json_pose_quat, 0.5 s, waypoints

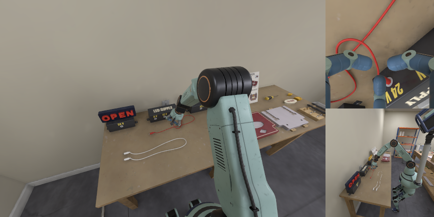R 561 -65 70, 31 8 -95, 91 25 32, 24, tips 0 -20 133, 17 10 133, -18 10 133. Base. Camera 52 185 709, 70 -23 -67, -31 -95 0
{"arm": {"position": [0.561, -0.065, 0.070], "rotation": [0.098, 0.597, 0.786, 0.127], "gripper": 0.024, "thumb": [0.000, -0.020, 0.133], "index": [0.017, 0.010, 0.133], "middle": [-0.018, 0.010, 0.133]}, "base": [0.000, 0.000, 0.000]}

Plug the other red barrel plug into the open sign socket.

{"arm": {"position": [0.556, 0.003, 0.069], "rotation": [0.055, 0.344, 0.924, 0.157]}}
